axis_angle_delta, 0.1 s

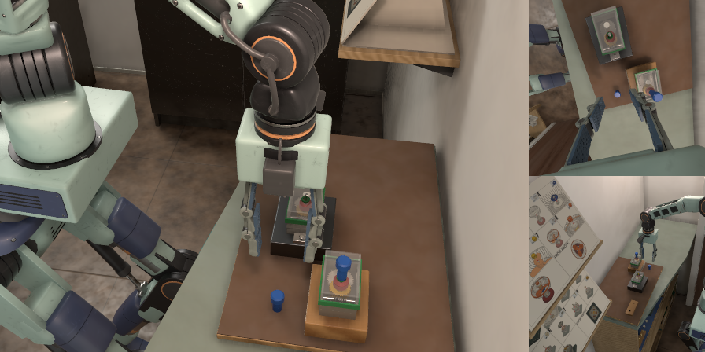R 443 -181 131, 0 1 -100, 100 5 1, 56. Camera 520 -656 669, -15 73 -66, 98 21 0

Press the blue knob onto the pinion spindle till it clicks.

position: -0.1 -1.7 -3.1; rotation: -0.96 -0.26 -0.05 0.4; gripper: 5.7
